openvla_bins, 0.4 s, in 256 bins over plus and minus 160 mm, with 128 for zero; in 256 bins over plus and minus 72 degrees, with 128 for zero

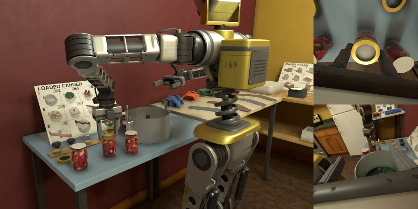R 38 -100 1255, -58 32 -75, -81 -15 57, 100. L -203 125 1009, 0 97 24, 87 -12 48, 59. Base. Camera 469, 0 -97 -24

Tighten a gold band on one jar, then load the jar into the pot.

128 128 128 128 128 128 233 128 128 128 128 214 150 113 128 128 128
